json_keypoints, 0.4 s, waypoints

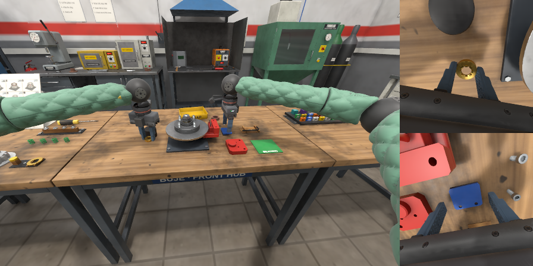R 798 -216 43, 0 0 -100, 100 0 0, 78. L 718 165 49, 0 0 -100, -31 -95 0, 35. Base. Head -6 31. Camera 153 -9 410, 85 -9 -53, -10 -99 0
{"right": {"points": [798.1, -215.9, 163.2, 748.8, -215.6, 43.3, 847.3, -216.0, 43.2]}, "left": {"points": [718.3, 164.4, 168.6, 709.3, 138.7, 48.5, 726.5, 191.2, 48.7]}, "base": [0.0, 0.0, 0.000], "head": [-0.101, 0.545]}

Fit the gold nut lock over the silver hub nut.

{"right": {"points": [798.2, -216.9, 162.9, 748.8, -216.6, 43.0, 847.3, -217.0, 42.8]}, "left": {"points": [742.5, 48.1, 273.0, 735.9, 25.9, 153.1, 747.6, 69.7, 152.9]}}
